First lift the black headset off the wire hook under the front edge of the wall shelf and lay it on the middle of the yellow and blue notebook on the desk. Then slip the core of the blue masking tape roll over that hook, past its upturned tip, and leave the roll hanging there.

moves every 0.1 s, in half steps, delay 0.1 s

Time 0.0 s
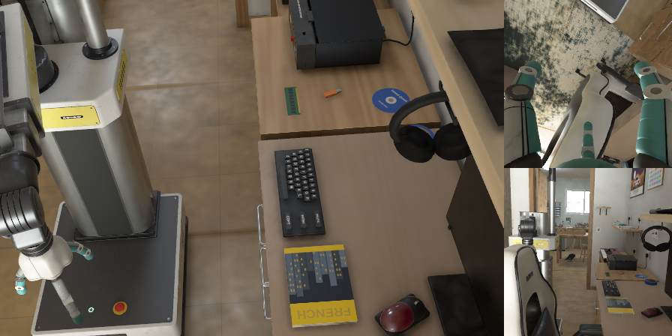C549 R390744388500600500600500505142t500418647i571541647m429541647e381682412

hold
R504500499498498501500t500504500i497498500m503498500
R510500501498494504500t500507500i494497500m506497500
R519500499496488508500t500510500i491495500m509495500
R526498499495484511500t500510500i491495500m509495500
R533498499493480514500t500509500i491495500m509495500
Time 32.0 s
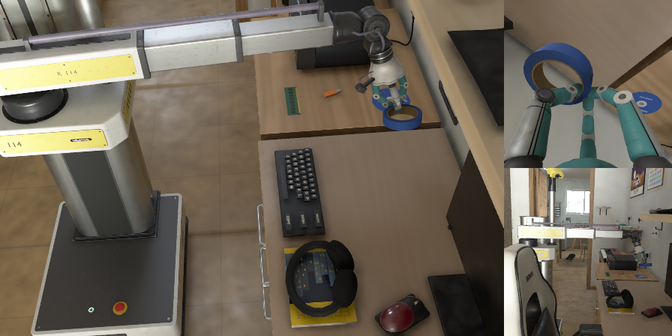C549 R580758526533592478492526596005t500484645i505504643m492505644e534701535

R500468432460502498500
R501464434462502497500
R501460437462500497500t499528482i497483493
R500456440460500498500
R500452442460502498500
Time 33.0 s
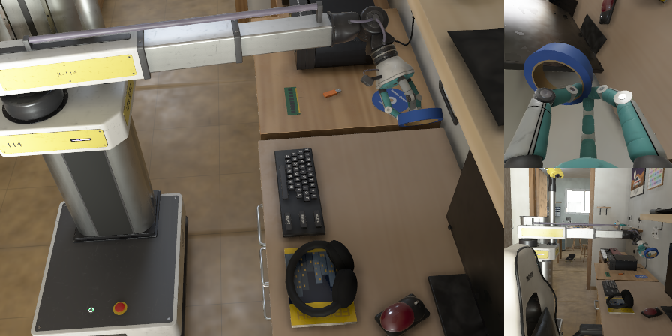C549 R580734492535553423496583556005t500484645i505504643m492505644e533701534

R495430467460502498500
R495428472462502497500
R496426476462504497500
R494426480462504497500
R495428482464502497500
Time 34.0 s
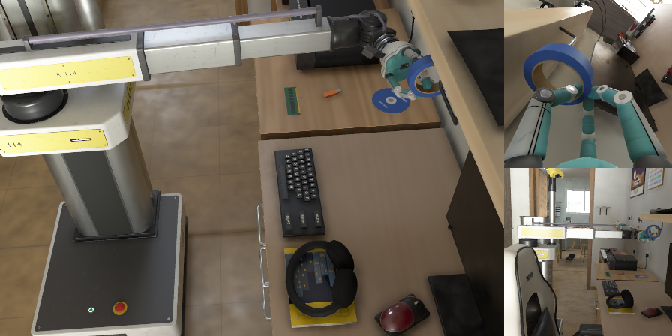C549 R578699475532497405501600497005t500484645i505504643m492505644e533701529

R501494441
R503498443
R503500443
R502502448
R499510460506500501500
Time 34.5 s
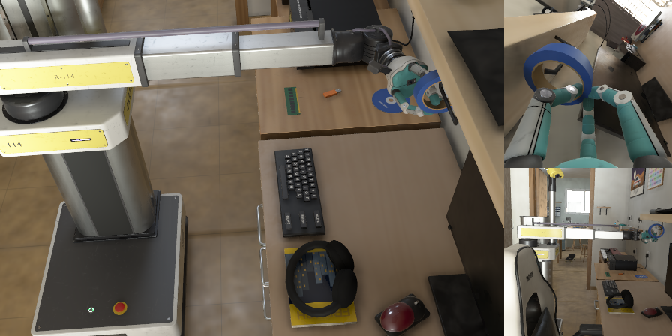C549 R579698459532494406502600495005t500484645i505504643m492505644e533701515

R500516471508500502500
R499520481509500503500
R499520484511500505500
R499514491
hold
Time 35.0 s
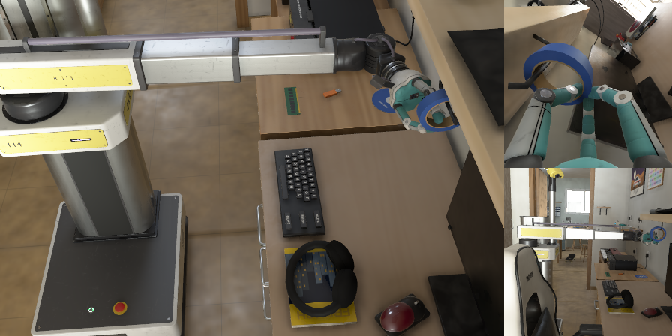C549 R579702451532501405499600501005t500484645i505504643m492505644e533701508

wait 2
Rt499523486i495490495m513486489
Rt500508496i499496499m504494497
Rt500499500i501500500m499500500
Ri501500500
Ri501500500m499500500
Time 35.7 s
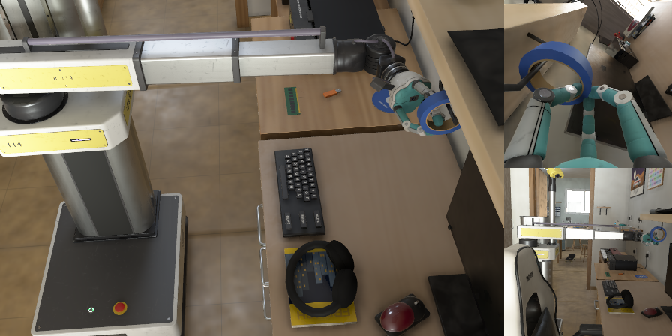C549 R579703451532503405499600502007t500482646i506504644m492506644e533701508

Rt500500499i501500500
Rt500498500i503501500m497501500
Rt500493500i511505501m490504501
Rt500491500i515507502m486506501
Rt500494501i512506503m489505502
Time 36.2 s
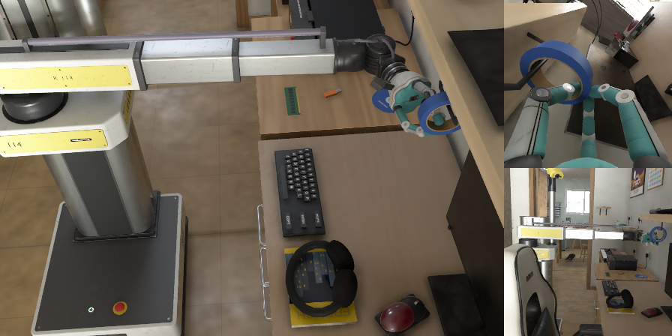C549 R579703451532503405499600502014t500479646i509506644m489508644e533701508

Rt500498501m495503502
Rt500502501
R499500503
R495500518
R493500536
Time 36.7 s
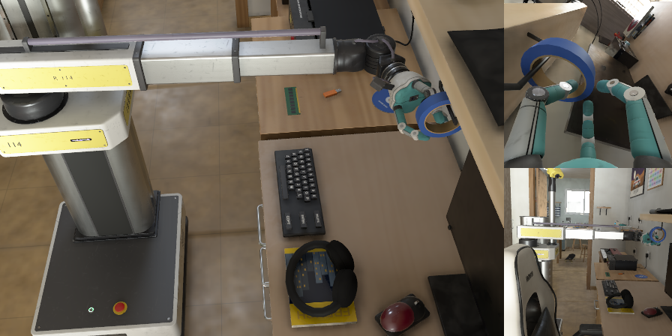C549 R579703451532503405499600503033t500474647i521512647m479513647e533701508

R487498552
R480500559m499500500
R466500564
R453500563
R450498558
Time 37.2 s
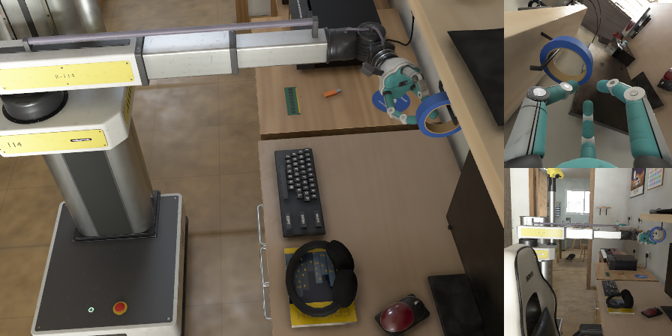C549 R574703465532503405499600503033t500475647i521512647m478512647e529701520

R454500550
R464500539
R473500528
R486500514
hold
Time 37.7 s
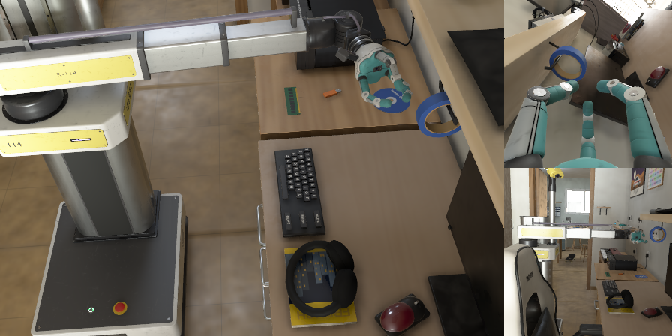C549 R563703477532503405499600502033t500475647i521512647m478512647e518701531

hold
hold
hold
hold
hold
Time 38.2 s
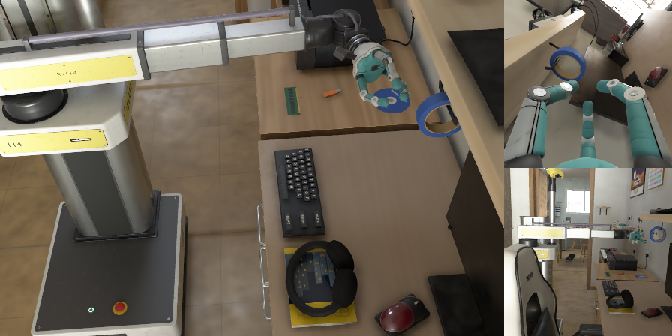C549 R562703478532503405499600502033t500475647i521512647m478512647e517701531

hold
hold
hold
hold
hold
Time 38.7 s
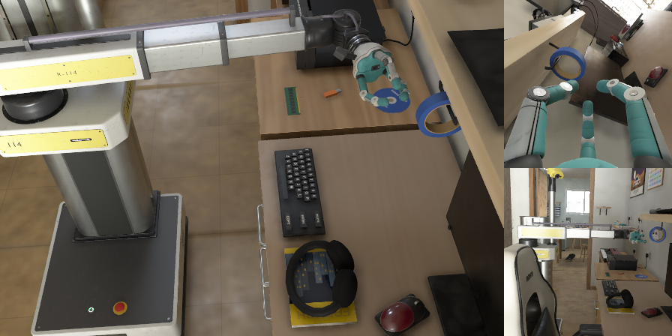C549 R563703478532503405499600502033t500475647i521512647m478512647e518701531

done
